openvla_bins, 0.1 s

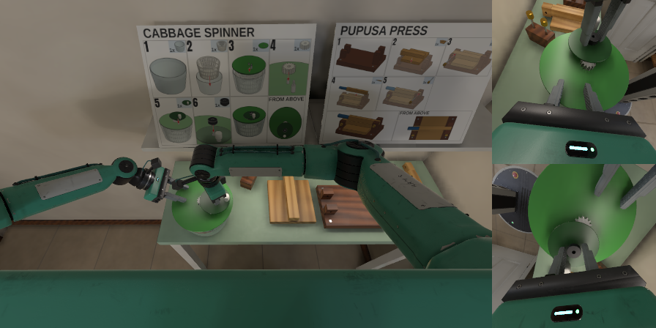R -108 112 747, 0 57 82, -52 -70 48, 32. L -222 104 781, 75 39 54, -1 82 -58, 40. Base. Head 0 54. Camera 1702, 0 -58 -81

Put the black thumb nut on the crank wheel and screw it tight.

128 128 128 128 128 128 0 128 128 128 128 128 128 93 128 128 128 128 128
